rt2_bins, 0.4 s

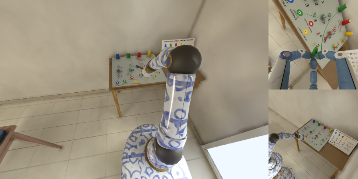R 647 -22 980, 58 5 -82, 48 -83 29, 11, tips 0 -14 133, 12 8 132, -10 7 131. Base. Head -6 51. Camera 15 143 1571, 62 -7 -78, -11 -99 0

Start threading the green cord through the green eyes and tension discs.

0 151 132 128 128 128 128 240 128 128 128 128 128 128 128 128 128 105 125 128 128 128
